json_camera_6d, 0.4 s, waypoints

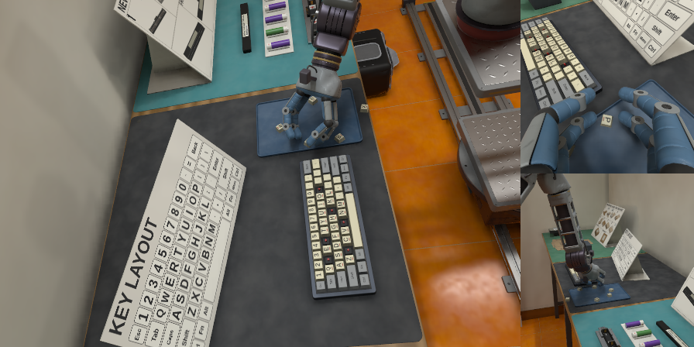R 98 -82 882, -25 94 24, -83 -34 44, 30, tips 18 -23 147, 18 23 147, -18 23 147, -18 -23 147. Base. Camera 731, -21 -55 -81
{"arm": {"position": [0.098, -0.082, 0.882], "rotation": [-0.498, 0.091, -0.862, -0.830, -0.336, 0.445], "gripper": 0.030, "thumb": [0.018, -0.023, 0.147], "index": [0.018, 0.023, 0.147], "middle": [-0.018, 0.023, 0.147], "ring": [-0.018, -0.023, 0.147]}, "base": [0.000, 0.000, 0.000]}

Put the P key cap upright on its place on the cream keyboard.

{"arm": {"position": [0.094, -0.079, 0.892], "rotation": [-0.498, 0.090, -0.863, -0.830, -0.336, 0.444], "gripper": 0.029, "thumb": [0.018, -0.023, 0.147], "index": [0.018, 0.023, 0.147], "middle": [-0.018, 0.023, 0.147], "ring": [-0.018, -0.024, 0.147]}, "base": [0.000, 0.000, 0.000]}
